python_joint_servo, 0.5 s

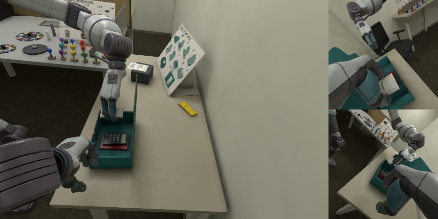R joints 75 64 -56 99 104 -67 -72, 673 -321 896, 17 1 -99, -4 100 0, 50, tips 22 23 153, 29 93 154, 6 93 154. L joints 86 32 -70 95 86 -63 -34, 689 -38 870, 0 0 -100, -4 100 0, 52, tips 21 -18 153, 30 -90 154, 5 -91 154. Torso joints 462. Base. Camera 836 -572 1384, 9 74 -67, 99 -2 11
right.servo_j([1.315, 1.114, -0.977, 1.726, 1.823, -1.162, -1.265])
right.gripper.move(0.050)
right.move_thumb(0.022, 0.023, 0.153)
right.move_index(0.029, 0.093, 0.154)
right.move_middle(0.006, 0.093, 0.154)
left.servo_j([1.496, 0.553, -1.225, 1.654, 1.494, -1.106, -0.594])
left.gripper.move(0.052)
left.move_thumb(0.021, -0.018, 0.153)
left.move_index(0.030, -0.090, 0.154)
left.move_middle(0.005, -0.091, 0.154)
torso.move(0.462)
base.move(0.000, 0.000, 0.000)

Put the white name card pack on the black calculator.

right.servo_j([1.315, 1.115, -0.976, 1.729, 1.822, -1.161, -1.262])
left.servo_j([1.524, 0.431, -1.253, 1.572, 1.443, -1.090, -0.534])
left.gripper.move(0.037)
left.move_thumb(0.022, -0.033, 0.151)
left.move_index(0.030, -0.080, 0.152)
left.move_middle(0.006, -0.086, 0.153)
